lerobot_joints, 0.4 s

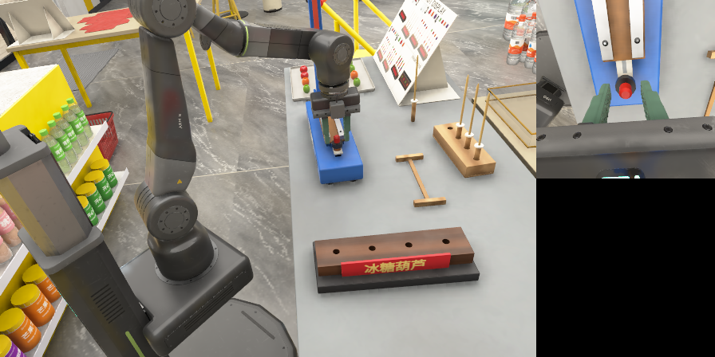R joints 14 23 87 0 70 -60, 477 -173 108, 0 0 -100, 72 -69 0, 38. Torso joints 328. Base. Camera -206 -726 664, 50 63 -60, 70 -70 -15
{"j1.pos": 14.2, "j2.pos": 23.5, "j3.pos": 86.6, "j4.pos": 0.0, "j5.pos": 70.0, "j6.pos": -60.2, "grip.pos": 34, "t1.pos": 327.9, "forward.pos": 0.0, "left.pos": 0.0, "turn_left.pos": 0.0}

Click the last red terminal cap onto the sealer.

{"j1.pos": 14.6, "j2.pos": 20.9, "j3.pos": 82.8, "j4.pos": 0.0, "j5.pos": 76.3, "j6.pos": -60.6, "grip.pos": 34, "t1.pos": 327.9, "forward.pos": 0.0, "left.pos": 0.0, "turn_left.pos": 0.0}
